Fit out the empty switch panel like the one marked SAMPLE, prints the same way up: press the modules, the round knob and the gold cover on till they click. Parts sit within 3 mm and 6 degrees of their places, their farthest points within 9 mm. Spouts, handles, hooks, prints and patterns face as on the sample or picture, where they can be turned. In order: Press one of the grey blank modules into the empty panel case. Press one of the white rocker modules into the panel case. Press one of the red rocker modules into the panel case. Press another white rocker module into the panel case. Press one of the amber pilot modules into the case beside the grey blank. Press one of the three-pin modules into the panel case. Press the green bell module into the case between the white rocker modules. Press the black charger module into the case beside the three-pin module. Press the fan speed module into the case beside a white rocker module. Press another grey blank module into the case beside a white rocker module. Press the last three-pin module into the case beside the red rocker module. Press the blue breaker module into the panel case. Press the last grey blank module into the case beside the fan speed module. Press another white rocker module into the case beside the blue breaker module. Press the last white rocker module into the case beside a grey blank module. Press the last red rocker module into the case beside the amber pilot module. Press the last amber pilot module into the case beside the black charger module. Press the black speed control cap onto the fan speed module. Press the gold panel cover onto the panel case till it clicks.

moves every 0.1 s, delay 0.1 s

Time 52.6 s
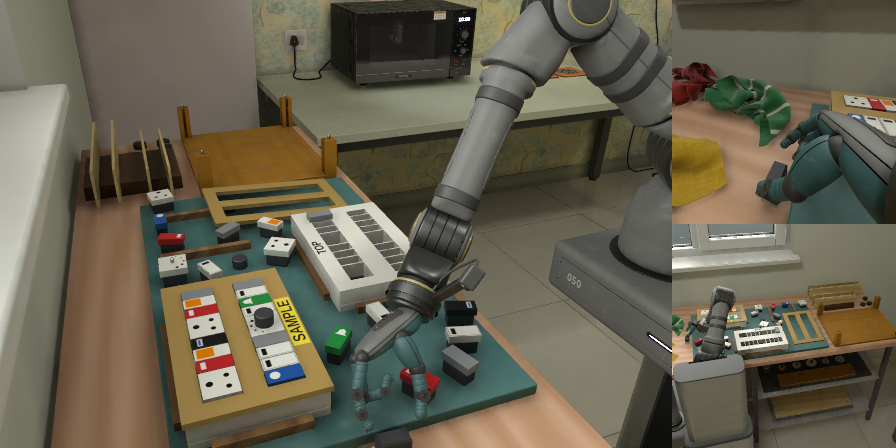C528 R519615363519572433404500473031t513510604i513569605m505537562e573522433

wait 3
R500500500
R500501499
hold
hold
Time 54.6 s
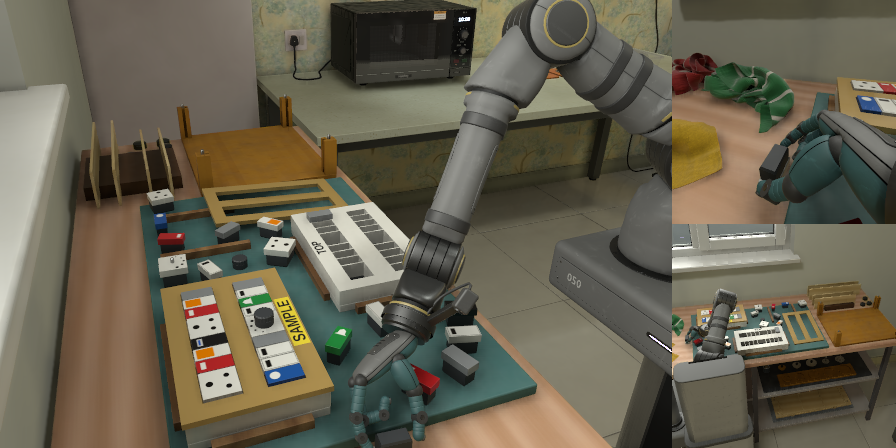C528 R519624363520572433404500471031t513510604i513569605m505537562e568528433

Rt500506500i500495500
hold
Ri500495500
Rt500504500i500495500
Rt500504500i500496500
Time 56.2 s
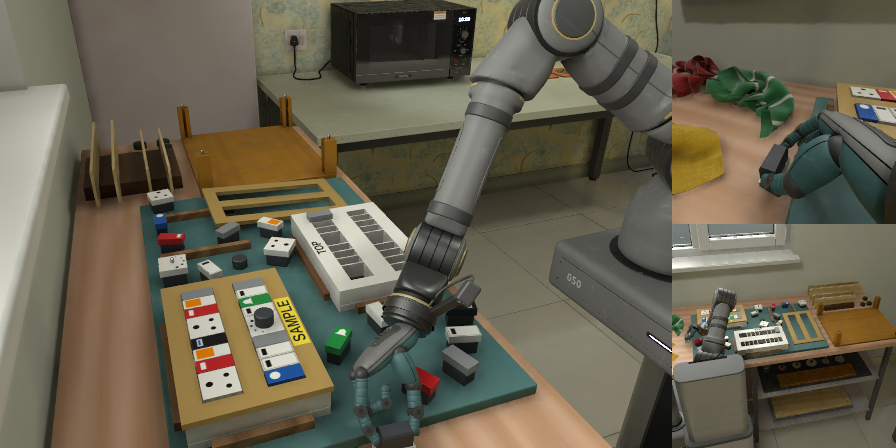C528 R519618363519573435404499471019t513517604i513561605m505537556e572523433

R500461521518499505500
R499468532521499506500
R499478542523500507500m500500498
R498487547524500507500
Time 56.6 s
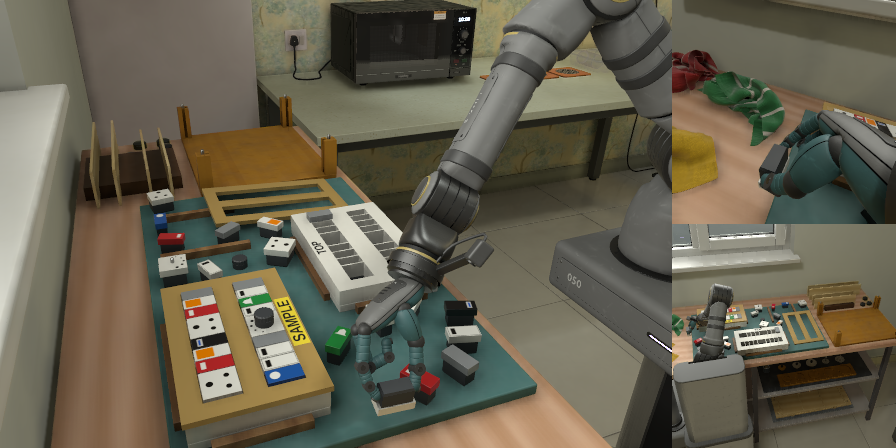C528 R518607370515585450405500470019t513517604i513561605m505537555e584512433

R498493550524500507500
R498497551524499507500
R499498552524499507500
R499499552524499507500
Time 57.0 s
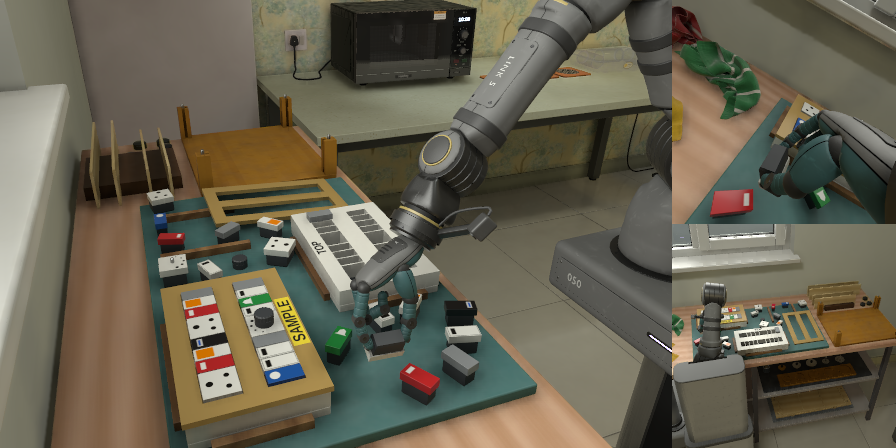C528 R517605387508596474405499470019t513517604i513561605m505537553e592507429

R499499552524499507500
R499500552524499508500
R499500552524499508500
R499501552524500508500
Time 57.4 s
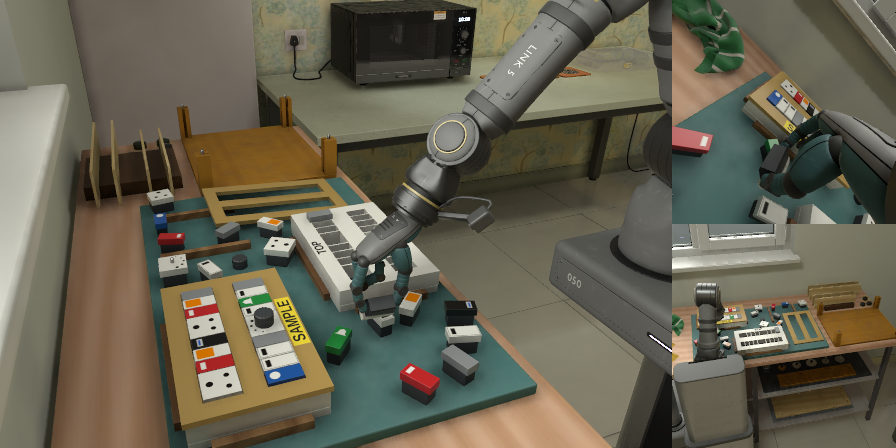C528 R517605404499600500405499468019t513517604i513561605m505537553e598504425

R499501552524500507500
R499501552525500507500
R499501553525499508500
R499502553525499508500
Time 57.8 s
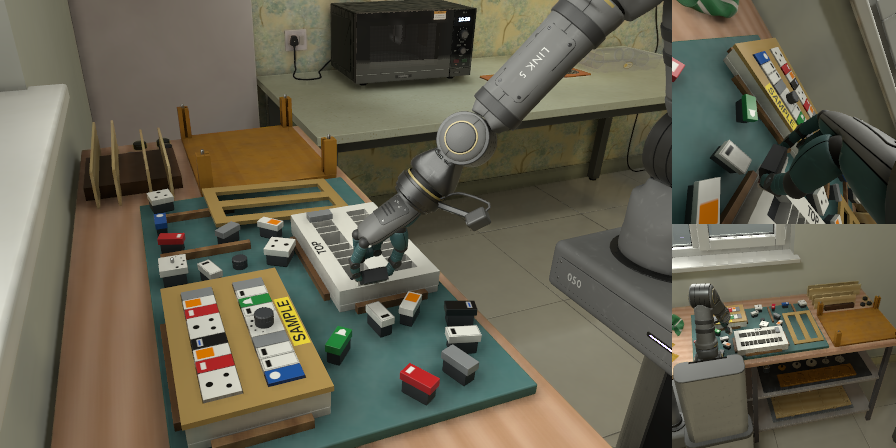C528 R516605421491596526405500468019t513517604i513561605m505537553e600504421

R498502554524500508500
R498503553524500508500
R498503552524500508500
R499505551524499508500
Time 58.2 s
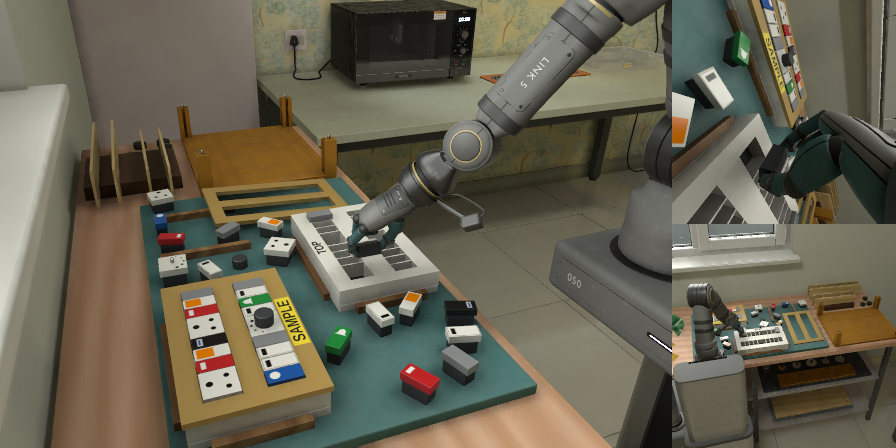C528 R515605439482585550406499467019t513517604i513561605m505537553e598505421

R499507545521499507500
R499510535517500505500e478511494
R499513522511500503500
R499515511506500502500
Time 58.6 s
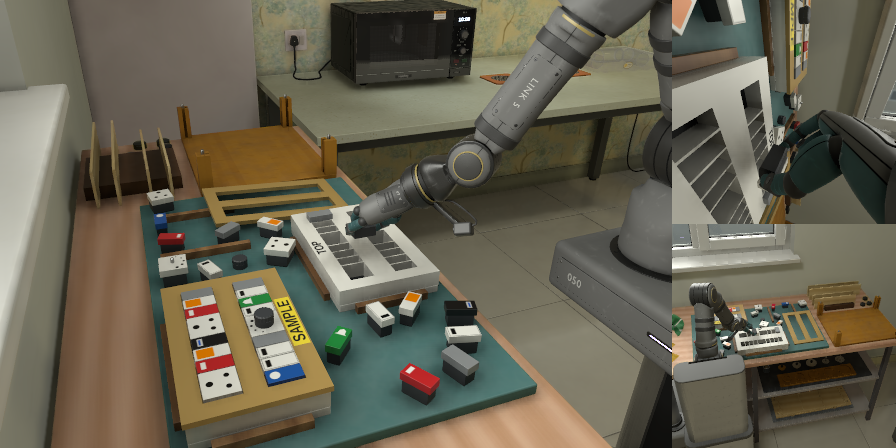C528 R514607454476570567406500466019t513517604i513561605m505537553e591508420

R500513504
R500509501
hold
hold
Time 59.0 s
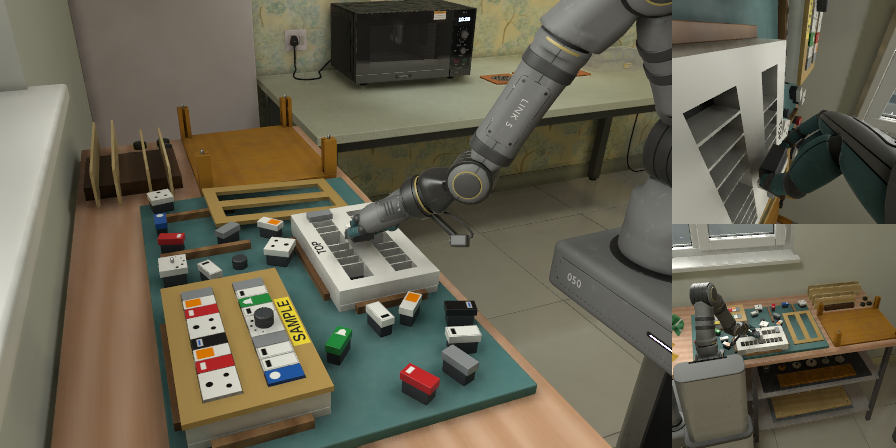C528 R514611456475567570406500466019t513517604i513561605m505537553e588510419

hold
Rt502516497m500501499
R500501500
R499503500
R499504500
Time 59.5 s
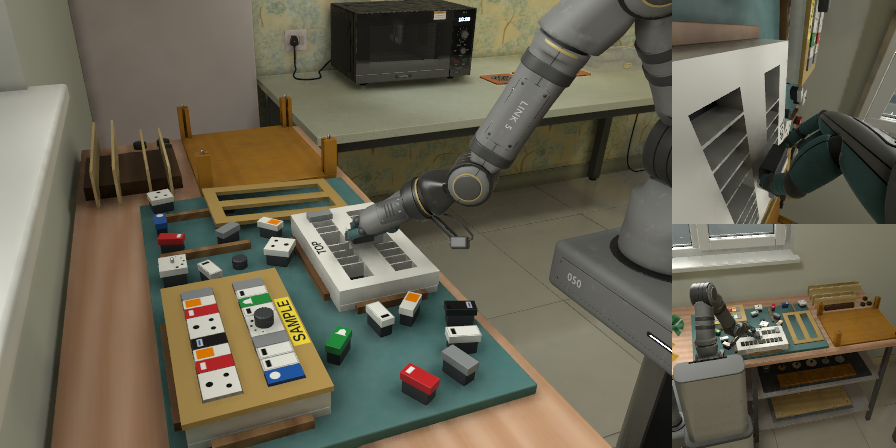C528 R514611455475567570406500466020t513517605i513561605m505538552e587510419

R499505500
hold
hold
hold
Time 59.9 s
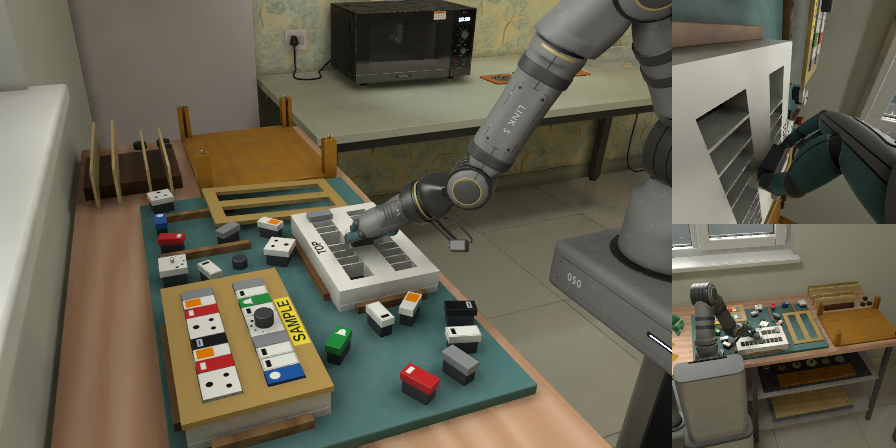C528 R514612455475567570406500466020t513517605i513561605m505538552e586511419

hold
Rt500508499i500493499
Rt501500500i500499500
Rt500499500i500501500
Rt500499500i500502500
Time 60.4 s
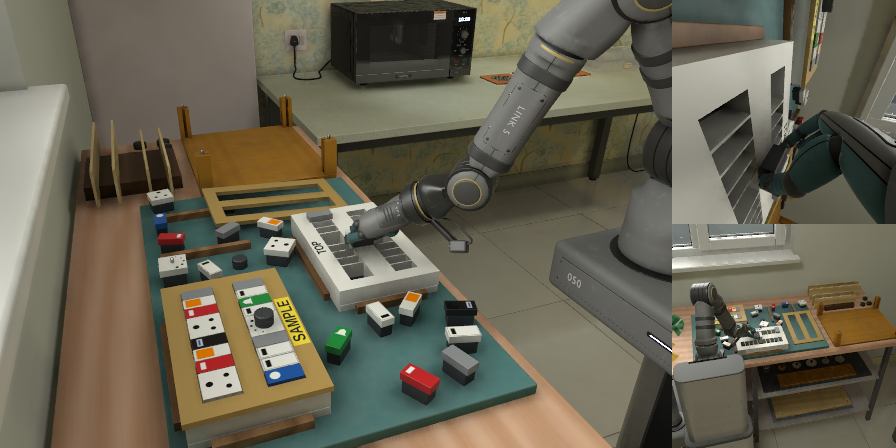C528 R514612455475567570406500466021t514516605i513562605m505538552e586511419

Rt500498500
Rt500497500i500502500
Rt500491500i500508500m500499504
Ri500508500m500498506
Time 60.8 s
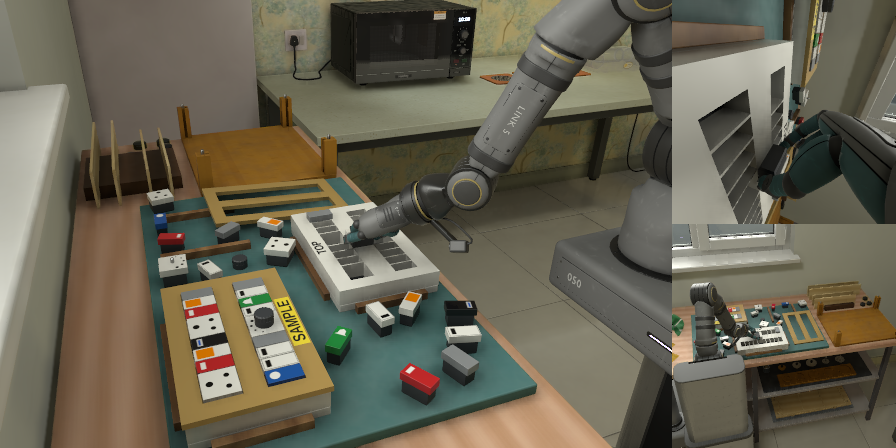C528 R514612455475567570406500466025t514513605i513564605m505538552e586511419

Rm500499507
Rt500498500m500500505
Rt499500500m500501504
hold
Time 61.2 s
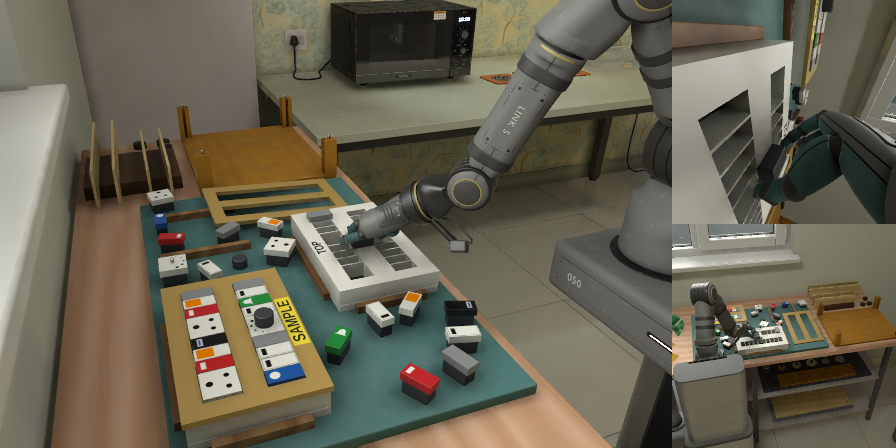C528 R514612455475567570406500466035t513506605i513571605m505536560e586511419

R499500500498500499500m500500502
R499500501495500498500
R499500502491500497500
R500500503487500495500e508492530
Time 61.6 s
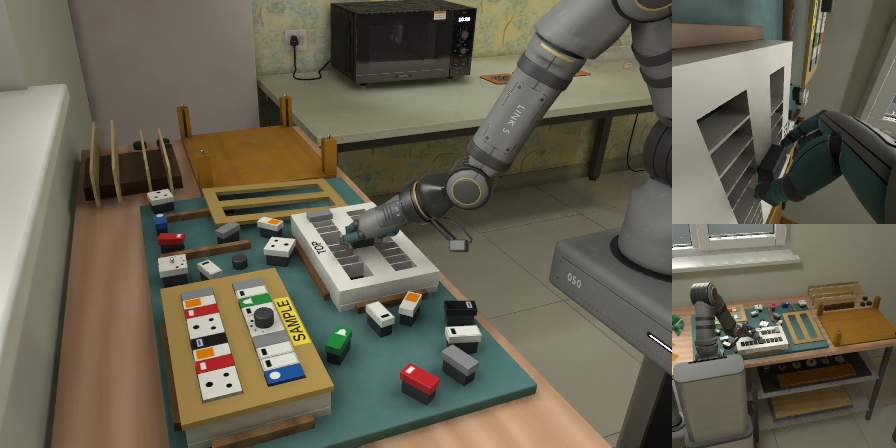C528 R514612455475569568406500466035t513507605i513571605m505537562e587510421

R500500504484500494500
R499498505483500494500
R498497505482500494500
R498496505481500494500
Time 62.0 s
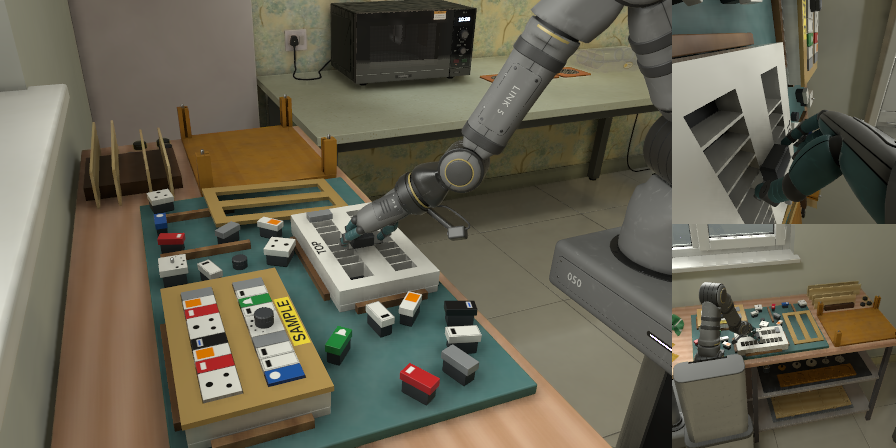C528 R514613456481581555406500466035t513507605i513571605m505536562e590508435

R497496506479500493500
R497497506477500493500
R497497507476500492500
R498497507475499492500
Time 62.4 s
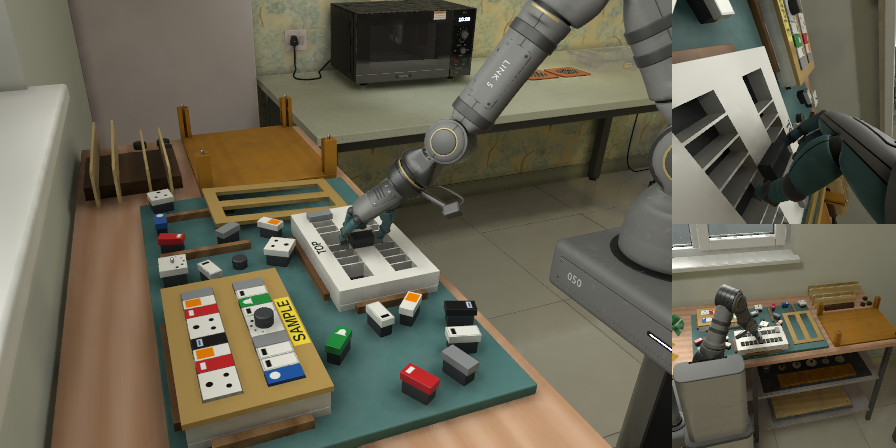C528 R514613457488593536406501466035t513507605i513571605m505536562e595509451

R498498507475499492500e507514533
R498499507475500492500
R497500506476500492500
R497500505476500492500e489512511
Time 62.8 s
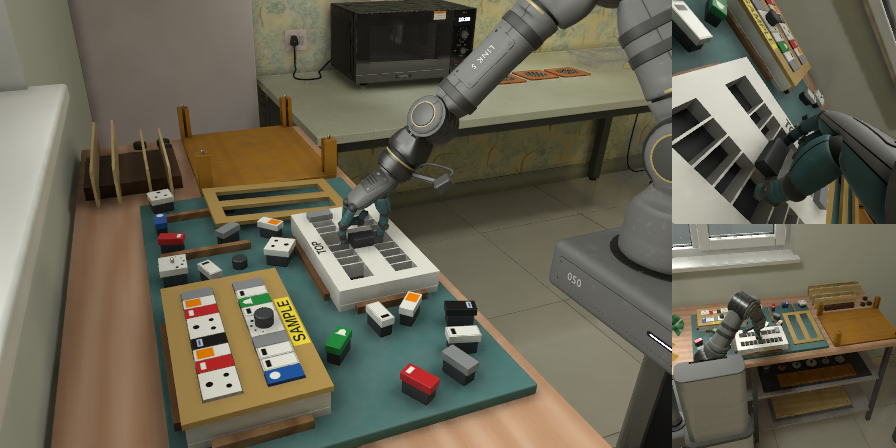C528 R514612458498600506406500466035t513507605i513571605m505536562e596514460

R498501505476500492500e485513508
R498500505476500492500e483515507
R498501506476500492500
R498501506476499491500
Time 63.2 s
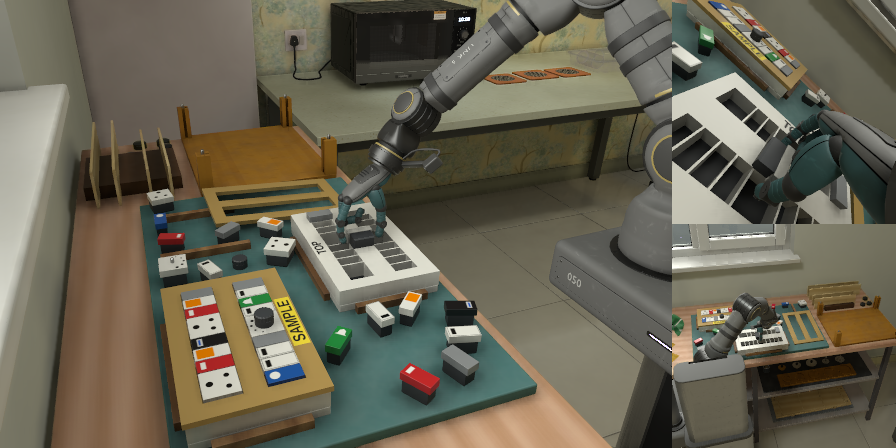C528 R513613459506598483406500466035t513507605i513571605m505536562e592518462

R498502506476499491500
R498502505476500491500
R498502505476500491500
R498502505476500491500
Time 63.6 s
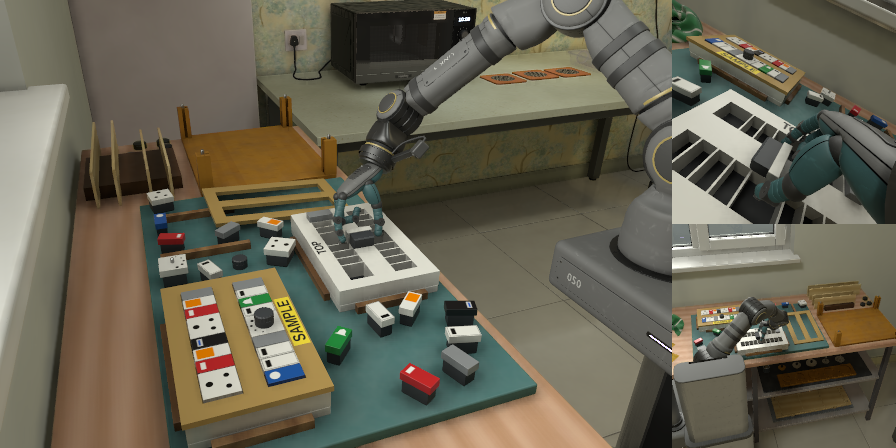C528 R513613460516589458406500465035t513507605i513571605m505536562e587527468

R498502505476500492500
R498503504476500492500
R499503504476500492500e490539517
R499503504478500492500e492539515
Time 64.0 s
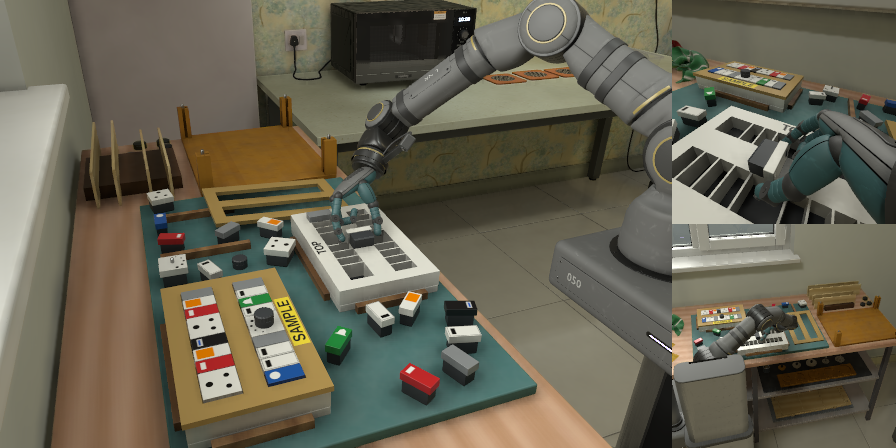C528 R512613461524573436406500465035t513507605i513571605m505536562e582538473

R499502504482500493500
R500502502487500495500
hold
hold
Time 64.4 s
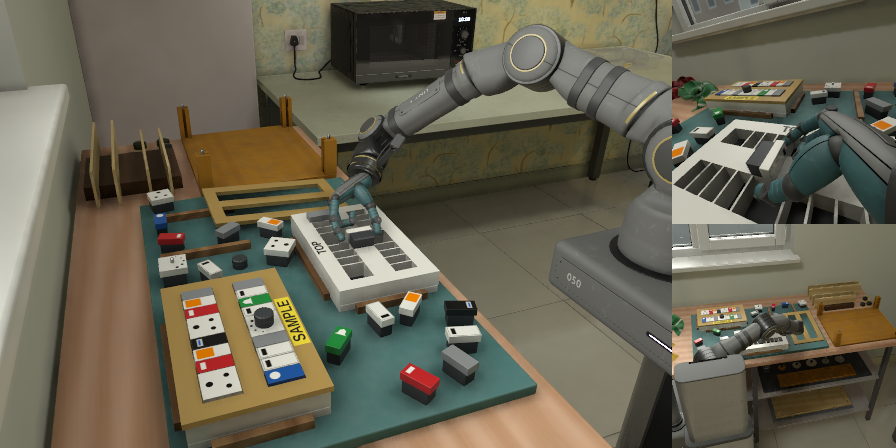C528 R512613461529557423406500465035t513507605i513571605m505536562e581547476

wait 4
R499499499
hold
hold
hold
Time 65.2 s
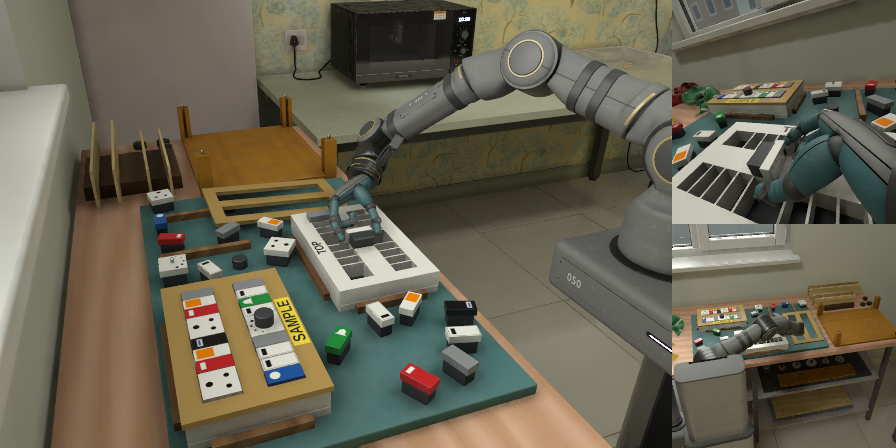C528 R512613461529556423406500465035t513507605i513571605m505536562e581547476

Rt500499500i499498500
Rt500503499i499495500
Ri500495500
Rt500503500i500495500
Rt500505500i500495500
Ri500495500
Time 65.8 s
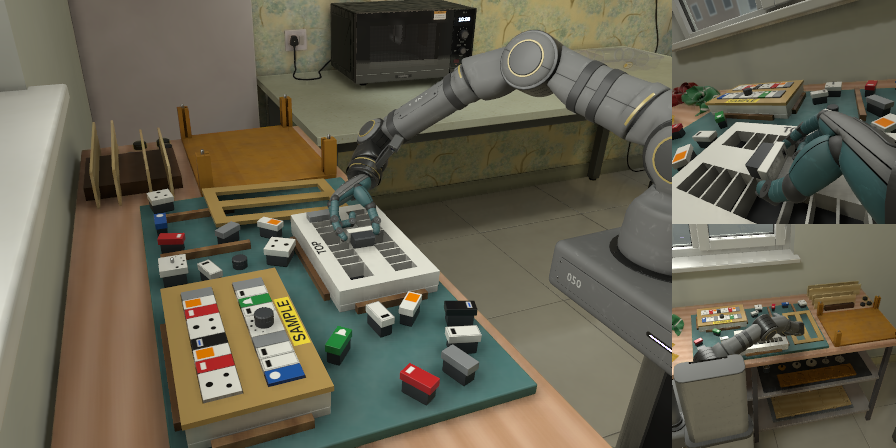C528 R512613461529556423406500465029t513510604i512566605m505536562e581547476

Rt500504500i500495500
Rt500504500
Rt500510499i501490498m500500498
Rt501515498i502485497m500500497
hold
R499498499501500500500t501517497i502484497m500500497
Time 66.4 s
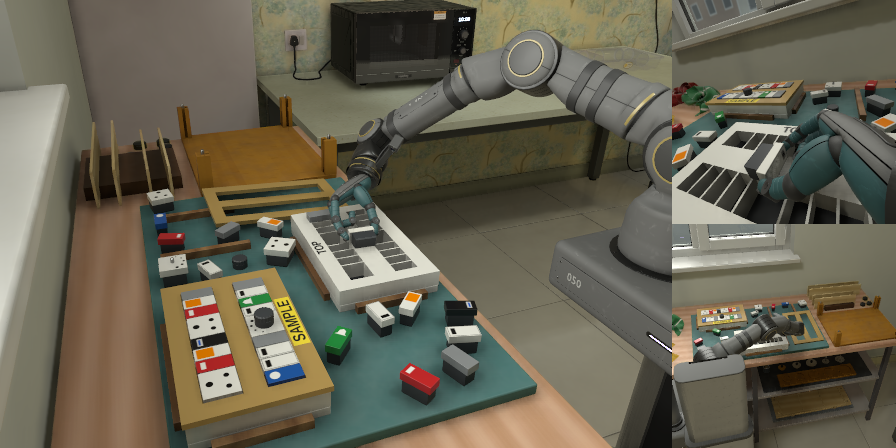C528 R512613461529556423406500465025t513512605i513563605m505537560e581547476

R499495499503500501500m500500497
R500491499508500503500
R500488499513500505500
R501486499518500507500t501515497m500500497
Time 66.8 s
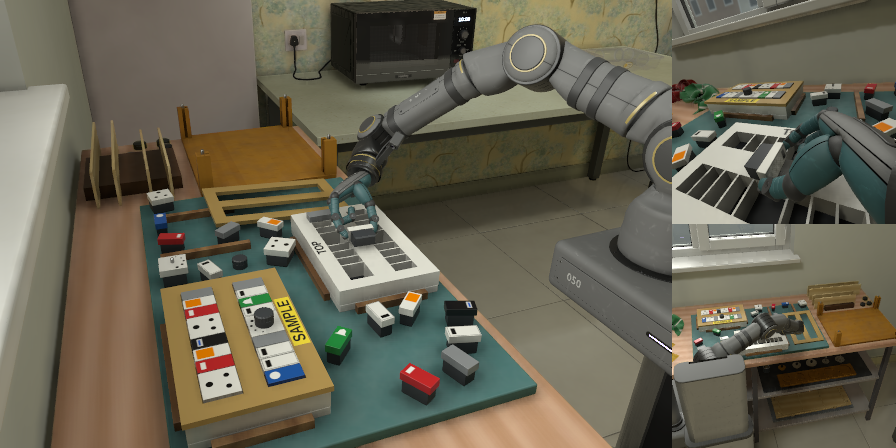C528 R512611461527562426406500465025t513513604i513563605m505537557e582543475

R501484500521500508500
R501484502523500508500
R501485504524500508500e515462484
R502488506524500508500m500501498
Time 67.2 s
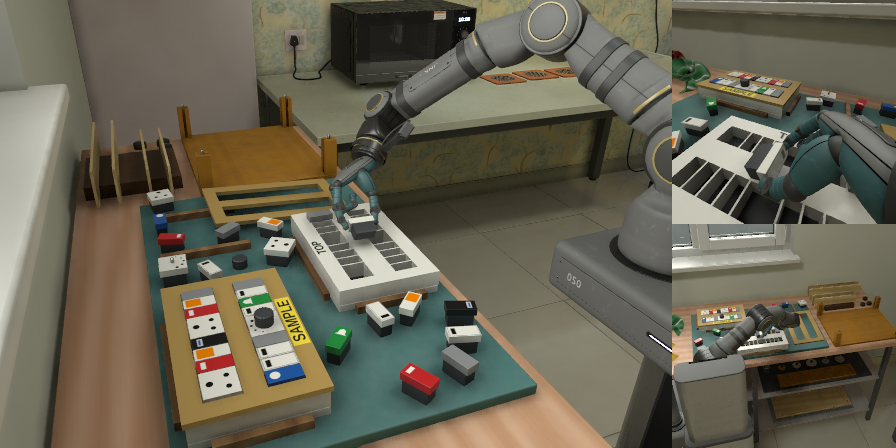C528 R512606463520582446406500465025t513513604i513563605m505537554e585530470

R502490508524500508500
R502493510524500508500
R502494511524500508500
R502496511524500509500
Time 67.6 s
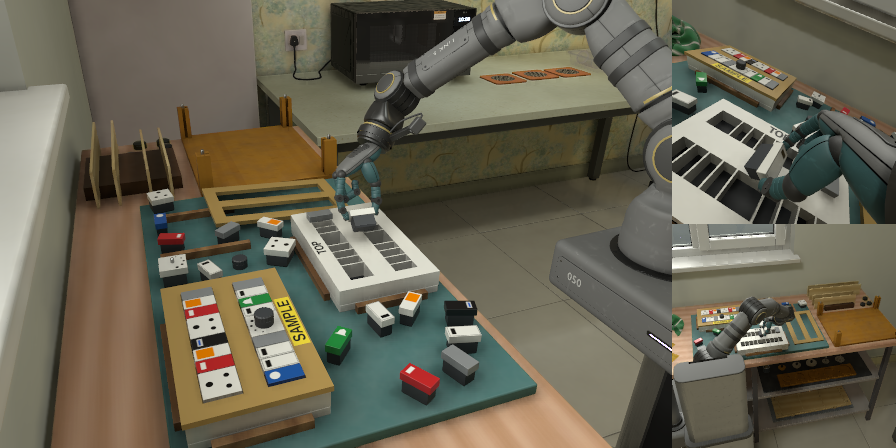C528 R513605466513593466406500465025t513513604i513563605m505538553e590521465

R503497511524500509500
R503499511524500508500
R502499511524500508500
R502499511524500508500e514486488
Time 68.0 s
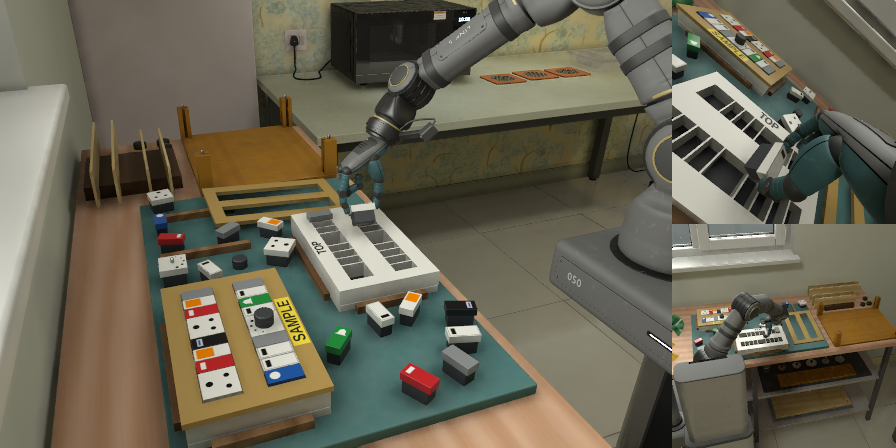C528 R513605470503600492406500465025t513513604i513563605m505538553e594514459

R502499511524500508500e513487488
R503500511524500508500e512489488
R502500511524500508500e511491490
R502501511524500508500e512494498
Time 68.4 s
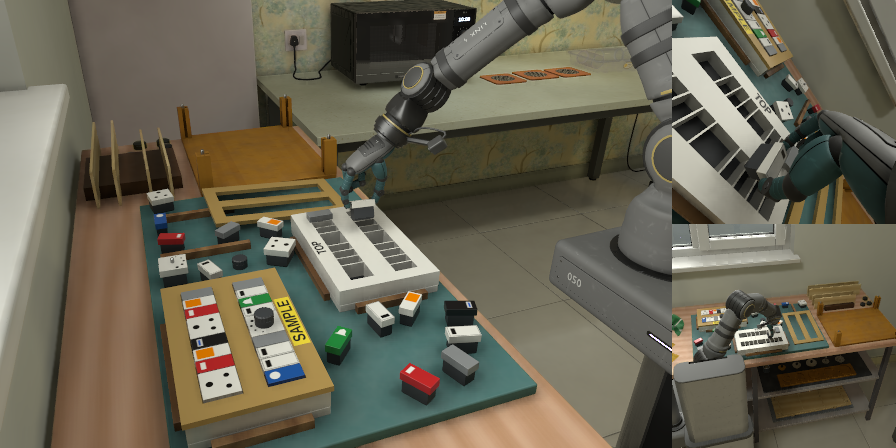C528 R514605475493598518406500465025t513513604i513563605m505538553e598510456

R502502511524500509500e516498509
R502503511522501508500e517503519
R503504510520501507500e517508524
R502503508514501505500
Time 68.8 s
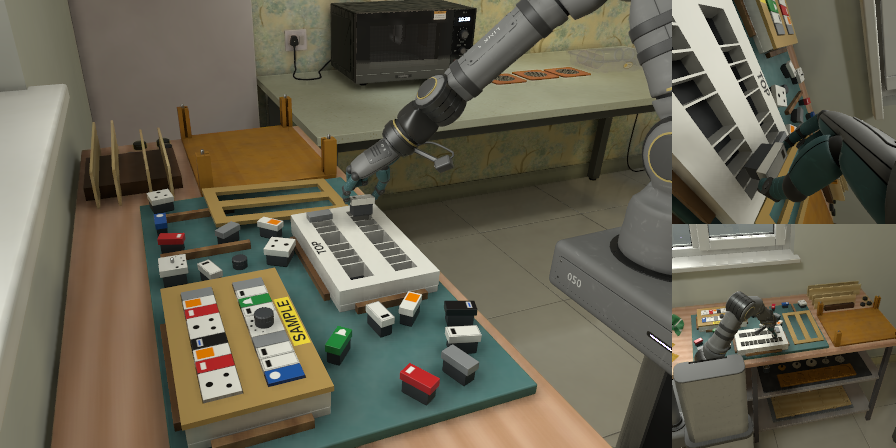C528 R514605479485589542406500466025t513513604i513563605m505538553e603511460

R500502504508500503500
R499501502
hold
hold
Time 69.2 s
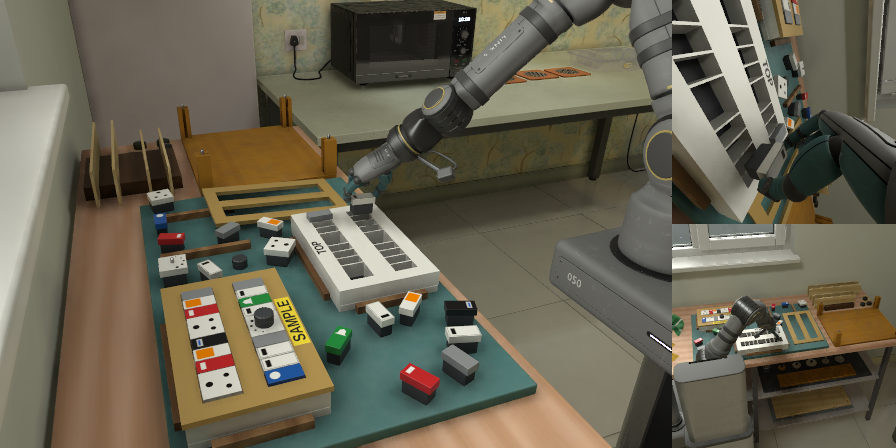C528 R514606481483586548406500466025t513513604i513563605m505538553e605512463

hold
R500501499500500499500
R500503499501500496500
R499503498501500495500t502516498
R498503498
